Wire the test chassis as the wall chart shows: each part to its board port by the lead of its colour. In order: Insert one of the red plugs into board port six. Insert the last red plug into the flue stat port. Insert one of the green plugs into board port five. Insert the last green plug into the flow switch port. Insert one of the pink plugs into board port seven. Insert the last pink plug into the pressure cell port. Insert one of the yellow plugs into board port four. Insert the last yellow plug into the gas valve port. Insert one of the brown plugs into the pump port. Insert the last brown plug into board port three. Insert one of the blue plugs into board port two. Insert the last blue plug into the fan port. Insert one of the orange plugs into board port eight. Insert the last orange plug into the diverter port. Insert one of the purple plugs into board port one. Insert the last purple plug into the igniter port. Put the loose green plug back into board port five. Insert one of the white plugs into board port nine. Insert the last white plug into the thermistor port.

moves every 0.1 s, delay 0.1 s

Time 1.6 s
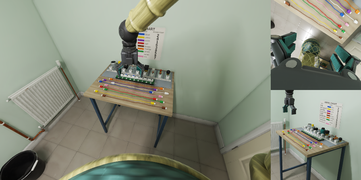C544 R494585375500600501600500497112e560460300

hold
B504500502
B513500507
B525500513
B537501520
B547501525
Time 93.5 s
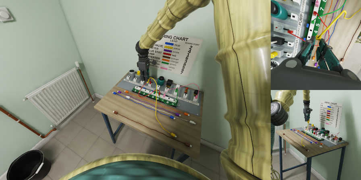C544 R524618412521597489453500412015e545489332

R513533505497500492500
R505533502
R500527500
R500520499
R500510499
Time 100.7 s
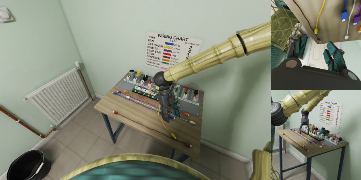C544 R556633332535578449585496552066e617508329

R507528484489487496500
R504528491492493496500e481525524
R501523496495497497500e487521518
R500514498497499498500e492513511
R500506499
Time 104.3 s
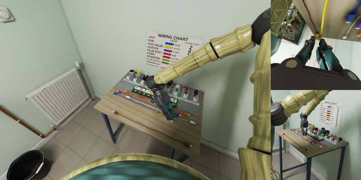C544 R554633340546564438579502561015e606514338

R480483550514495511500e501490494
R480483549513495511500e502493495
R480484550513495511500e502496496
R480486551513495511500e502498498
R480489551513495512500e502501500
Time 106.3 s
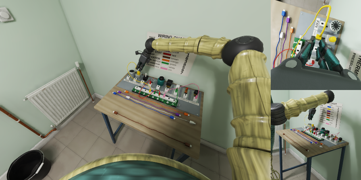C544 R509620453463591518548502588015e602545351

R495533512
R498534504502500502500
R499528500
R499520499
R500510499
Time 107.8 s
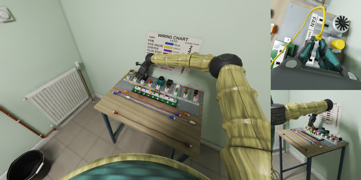C544 R508647456459589521546500589015e601560354

R500507500
R500506500
R499506499
R499506500
hold
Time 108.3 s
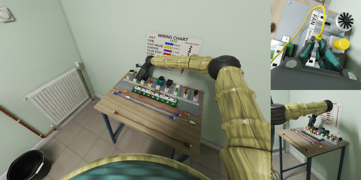C544 R508651456458588522546500589015e601561354

hold
hold
R499505500
R499508500
R499510500
R499512500e499510501
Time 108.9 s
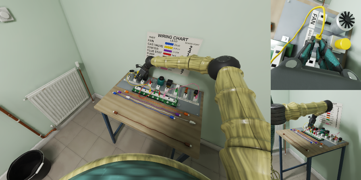C544 R508651456458588522546500589015e602562354

R499513500e497509502
hold
R500507500
R499504500
R499502500
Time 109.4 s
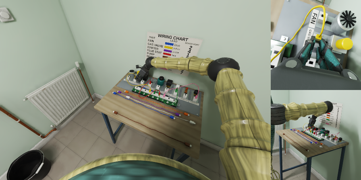C544 R508652456457588522546500589015e602564354

R499499500
hold
R500499500
hold
hold
R500499500500500500511
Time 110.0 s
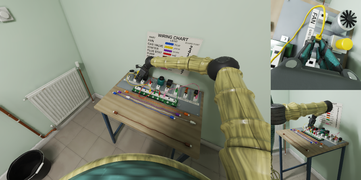C544 R508652456459589521546500589015e601563354

hold
hold
hold
R501496499
R505489497
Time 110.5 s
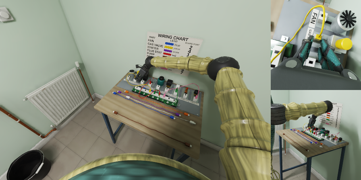C544 R509652456459589521546500589026e601563354

R510478495
R514468493
R517463490e521480489
R519461488499500499500e523478486
R520465480498500497503e522474485
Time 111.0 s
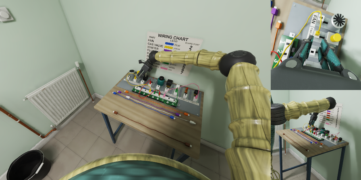C544 R517635451459589521547500588026e611551349

R521471468496499494500e521469483
R522479457495499491506e519466482
R521486450493499488500e515465482
R521490447492499486504e512467482
R520492446492499486500e509469483
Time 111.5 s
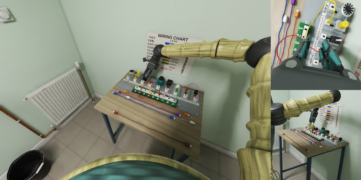C544 R527625431473595514546500589037e620537341

R521492446492500486504e508470483
R521492446492500486500e506472484
R521493445492499486500e505473484
R521494445492499486500e505476484
R521495445492499486504e503478485
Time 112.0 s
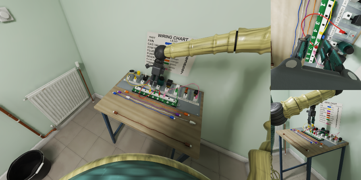C544 R540620398499600501545499589042e627518329

R521498446492499487500e502480487
R521500446492500487500e501482488
R521503445492500487500e500484489
R521505445492500487505e500487491
R521507446493499487500e499489493
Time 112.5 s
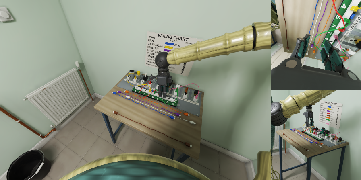C544 R552621369522597489545500589051e629509321

R521510446493499487500e498490495
R520512446493500488500e497493497
R520512446493500488500e496494499
R520513446493500488500e494496502
R521514446494500488500e493497504
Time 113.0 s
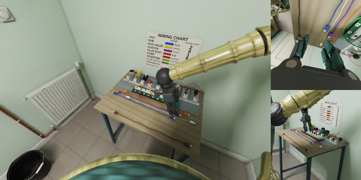C544 R562626342541589480544500590051e628505319

R520513447494500488500e491499507
R519514449493500488500e488502511
R517517452493500488500e484507518
R514523462494500489500e479514525
R509529476495500490500e473522532
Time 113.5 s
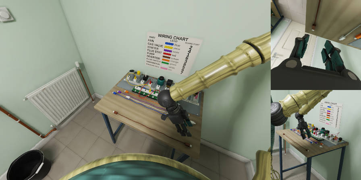C544 R572635315559576472543500590051e623506323

R504529488495500492500e474525532
R501523495496500494500e480521525
R500514498
R500506499500500499500
hold
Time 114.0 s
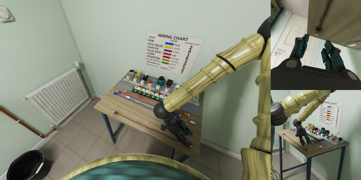C544 R574647311567567468543500590051e612517337

hold
hold
R501502498498500497493
R503504497497500493481
R505507497496500490500
R506508496495500489495e479517518
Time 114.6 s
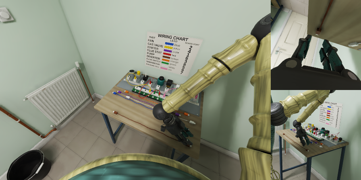C544 R575648310570563466544500590032e608518340

R506509495495500491500
R505509497496500492496
R504510498498501495500
R502510498499500497500
R501509498
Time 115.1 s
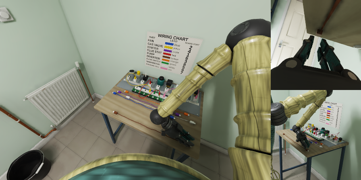C544 R578653308579548461544500590023e598527347

R501508499500500500500
hold
R500501500
R499500500500500500485
hold
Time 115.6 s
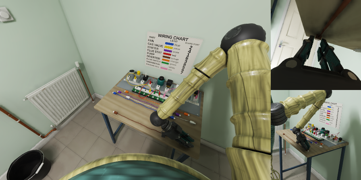C544 R579657308579547461544500590023e597530349

hold
hold
hold
hold
R500491500e505493496
R500481500e509484491
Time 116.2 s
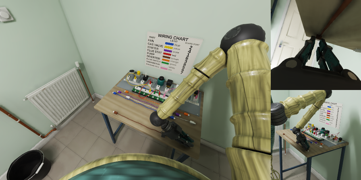C544 R579655308579547461544500590015e597529348

R500469502501500501500e511472484
R499461507501500502500e515462478
R497461520503501506500e524459470
R495465533505501510500e531462465
R494472544507500514500e536470464
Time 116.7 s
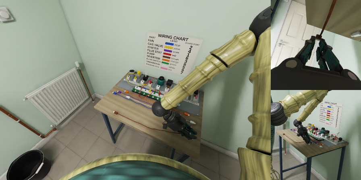C544 R577636316574557463545500589015e609510334

R493478549508500516500e536480466
R492479553508500517500e536487468
R492480552509500517500e534494471
R492481552509500517500e532499474
R492483552509500517500e530503478
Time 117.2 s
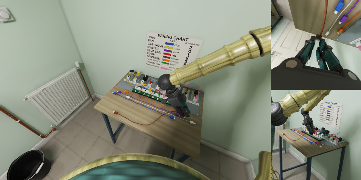C544 R574626341554580472545500589015e625504321

R492485554510500518500e526508483
R491488555510500518500e524512487
R491491556510500518500e522516491
R491494556510500519500e519519495
R490497556510500519500e518522498
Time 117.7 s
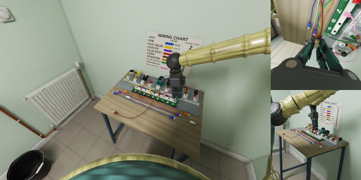C544 R569618371525596487545501589015e638508313

R490500556510501519500e516525501
R491502556510501519500e514526503
R491503556511501519500e512528505
R490504556511500519500e510530507
R490504556511500519500e508531509
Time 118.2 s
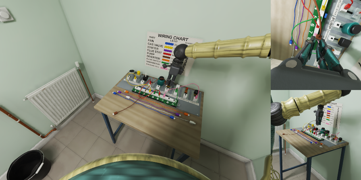C544 R564618404487599505545501589015e645524315

R491504555510501519500e506532510
R491507552510501518500e504533511
R492517541509501514500e503534511
R494528529506501510500
R496534515503501506500
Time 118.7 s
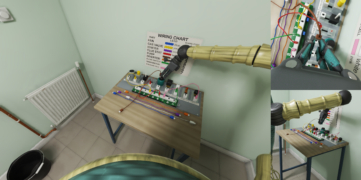C544 R560625429461590519546501589015e646541322

R498535505
R499529500501500501500
R499521498
R499512498
hold
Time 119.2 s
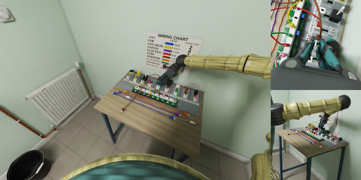C544 R560638430458588520546501589015e646547324

hold
R499499500
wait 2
R500507498
R502514496e502508500
R503518496e504512499
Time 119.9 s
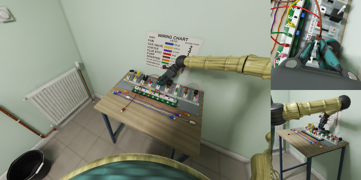C544 R560640430458589520546501589015e646549324

R503519496
R502517497
R500513498
R499509499
R500507500
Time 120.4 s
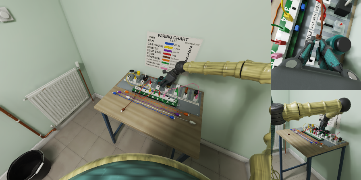C544 R561649428458589520546501589015e646553325

R500506500
R500506500
hold
R500506500
hold
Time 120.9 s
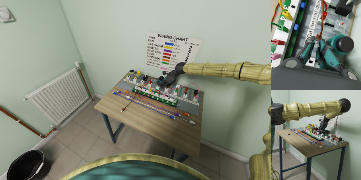C544 R561650428457588521546501589015e647554325

hold
R500503500
R500499500
R500498500
R500497499
R500498499
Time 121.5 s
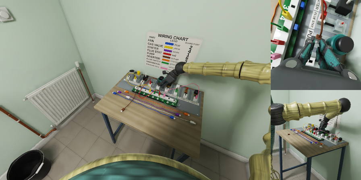C544 R561649428458589520546501589015e646552325

R500501499
R499503500
R499504500
R499504500
R499504500
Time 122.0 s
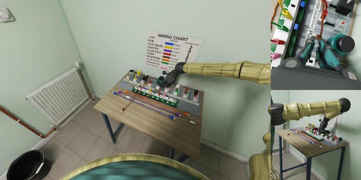C544 R561650428458588520546501589015e646553325

R499504500
hold
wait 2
R499505500
R499508500
R499510500
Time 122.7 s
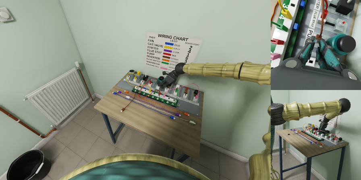C544 R562651428458588521546501589015e646554325

R499512500
R499512500
hold
R499507500
R499504500e498501502
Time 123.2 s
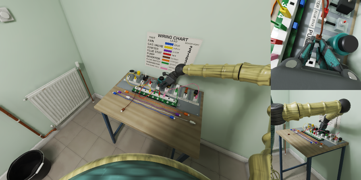C544 R562653429457588521546501589015e647554326

R499501500e498500502
R499499500e499500501
Re499500501
R499498500
hold
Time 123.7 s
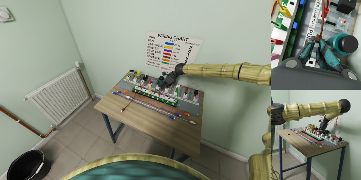C544 R561652428458589521546501589015e646554325

hold
R499499499500500500511
hold
hold
R500499500
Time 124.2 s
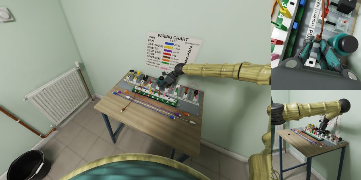C544 R561652428459589520546501589026e646554325

R502496499
R505490498
R508480495
R513470493
R515465491500500500503
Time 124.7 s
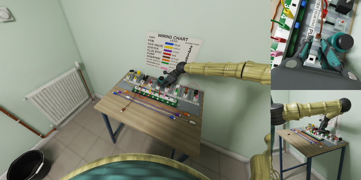C544 R564646426458589520546501589026e650550321

R515461490499501499500e514484480
R507464487496506498507e507480486
R493469482492513496500e496470494
R480477479489519493508e484463504
R470485477487522492500
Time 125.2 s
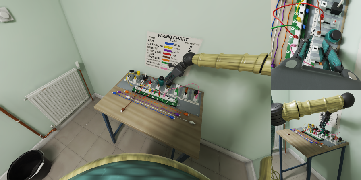C544 R567627419465591519558505581038e650536315

R465490477487524492509
R464492478487524492500
R465493477486524492505e459467520
R465493477486524492500e460472519
R464494477486523493504e460476518
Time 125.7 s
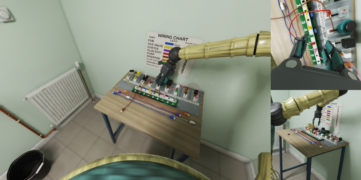C544 R549622407484598507589511545056e631516324

R463495476486524495500e461480517
R463497476486524496504e465486515
R463499476486524497500
R463501477486524499504
R463502477487524501500e478499512
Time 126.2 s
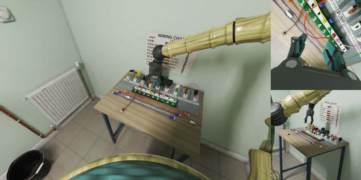C544 R529620394491599487600509498067e612508332

R462504476487524502505e484502510
R462505476487525503500e488505509
R462507477488525505504
R463509477489525506500
R463510477489525507500
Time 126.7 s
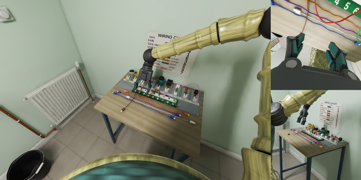C544 R509623381477593472587507452078e605509336

R463510478490525508500e503512506
R463511478490525509500
R463511478490525509500
R465513479491523508500
R468517481491521509500
